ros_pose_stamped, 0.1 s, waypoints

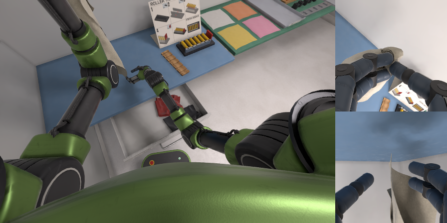R 665 145 905, 38 81 -46, -91 42 0, 45, tips 0 -32 145, 12 31 146, -12 30 146. L 658 209 1441, 80 29 -53, 58 -61 54, 0, tips 0 6 141, 12 -6 144, -12 -6 144. Base. Head -9 66. Camera 94 -8 1544, 40 -6 -91, -15 -99 0
right_pose: {position: {x: 0.6647, y: 0.1446, z: 0.9049}, orientation: {x: -0.457, y: 0.720, z: 0.281, w: 0.440}}
right_gripper: {position: 0.0453}
right_thumb: {thumb_x: 0.0000, thumb_y: -0.0318, thumb_z: 0.1454}
right_index: {index_x: 0.0115, index_y: 0.0309, index_z: 0.1464}
right_middle: {middle_x: -0.0115, middle_y: 0.0303, middle_z: 0.1463}
left_pose: {position: {x: 0.6583, y: 0.2090, z: 1.4412}, orientation: {x: 0.758, y: 0.437, z: 0.478, w: 0.083}}
left_gripper: {position: 0.0000}
left_thumb: {thumb_x: 0.0000, thumb_y: 0.0062, thumb_z: 0.1411}
left_index: {index_x: 0.0115, index_y: -0.0062, index_z: 0.1435}
left_middle: {middle_x: -0.0115, middle_y: -0.0060, middle_z: 0.1438}
base: {forward: 0.0000, left: 0.0000, turn_left: 0.000}
head: {pan: -0.149, tilt: 1.149}

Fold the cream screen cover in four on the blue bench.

right_pose: {position: {x: 0.6695, y: 0.1565, z: 0.8990}, orientation: {x: -0.457, y: 0.720, z: 0.281, w: 0.440}}
right_gripper: {position: 0.0394}
right_thumb: {thumb_x: 0.0000, thumb_y: -0.0288, thumb_z: 0.1454}
right_index: {index_x: 0.0115, index_y: 0.0279, index_z: 0.1464}
right_middle: {middle_x: -0.0115, middle_y: 0.0273, middle_z: 0.1463}
left_pose: {position: {x: 0.6589, y: 0.2091, z: 1.4412}, orientation: {x: 0.758, y: 0.438, z: 0.477, w: 0.084}}
left_thumb: {thumb_x: 0.0000, thumb_y: -0.0134, thumb_z: 0.1291}
left_index: {index_x: 0.0115, index_y: 0.0097, index_z: 0.1356}
left_middle: {middle_x: -0.0115, middle_y: 0.0099, middle_z: 0.1349}
base: {forward: -0.0007, left: 0.0004, turn_left: -0.001}
head: {pan: -0.141, tilt: 1.146}
